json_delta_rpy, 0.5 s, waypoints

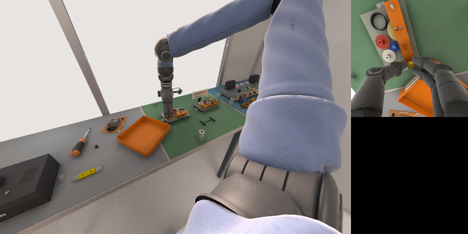R 601 -410 64, 0 -1 -100, -84 54 -1, 11, tips 0 -17 176, 15 15 177, -15 17 178. Base. Head -40 37. Camera 120 -63 486, 61 -51 -60, -65 -76 0

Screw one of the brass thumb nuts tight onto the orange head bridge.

{"arm": {"position": {"x": -2.1, "y": -1.2, "z": 0.5}, "rotation": {"roll": 0.4, "pitch": -0.5, "yaw": -55.8}, "grip": 0.00, "thumb": {"thumb_x": 0.0, "thumb_y": 6.4, "thumb_z": -1.9}, "index": {"index_x": 0.0, "index_y": -3.9, "index_z": -0.7}, "middle": {"middle_x": 0.0, "middle_y": -5.9, "middle_z": -1.8}}, "base": {"forward": -0.1, "left": 0.0, "turn_left": 0.0}, "head": {"pan": 0.1, "tilt": 0.0}}
